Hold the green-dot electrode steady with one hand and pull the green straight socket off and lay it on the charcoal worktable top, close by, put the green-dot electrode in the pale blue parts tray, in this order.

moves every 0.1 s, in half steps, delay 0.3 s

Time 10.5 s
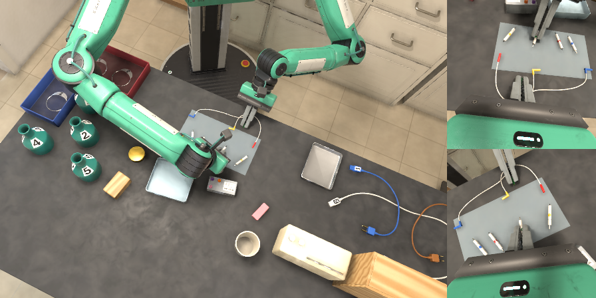C568 R514736345537582544577500436006e419676374 L532736368470576443412500547004e625726441

L498500501
L500492503
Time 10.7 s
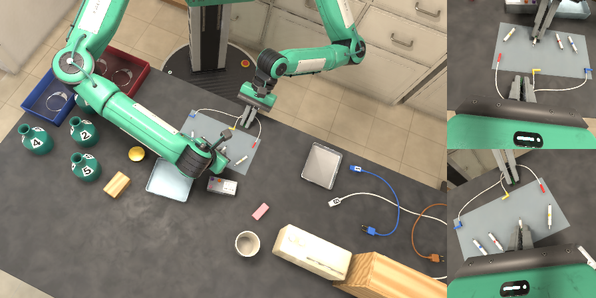C568 R514736345537582544577500436006e419676374 L532736368470577443411500546017e625726441

L501476504
R498490501 L503454507
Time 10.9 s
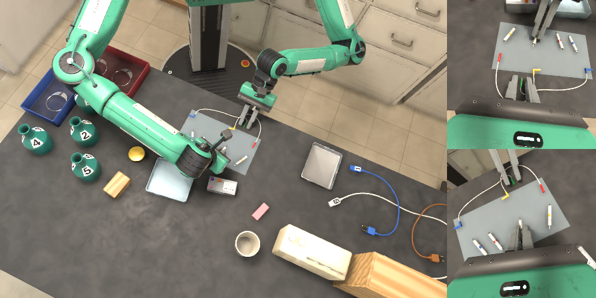C568 R514736345537582544577500436006e419676374 L532736368471577443411500546018e625726441

R493474498500504500500 L503436510
R482456491500512500500 L503426510498500501540
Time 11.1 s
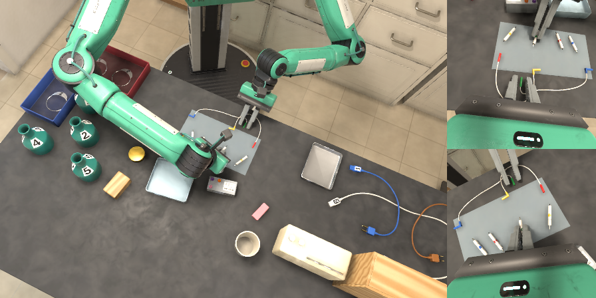C568 R514736345537582544577500436006e419676374 L532736368470577443412500547018e625726441

R471448483500520500500 L503422510500500500540
R460452476500526500500 L502432509500500500540
